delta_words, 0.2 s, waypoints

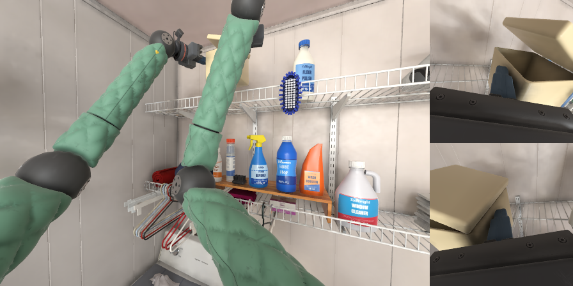R 117 -325 637, 15 10 98, 99 -1 -15, 0. L -27 -327 707, 77 0 64, 64 -1 -77, 0. Head -17 1. Camera 851, 0 4 100, 100 0 0

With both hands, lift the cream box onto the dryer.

R left 29 down 8 near 35 cw 1 L left 13 down 7 near 37 cw 3 open 1
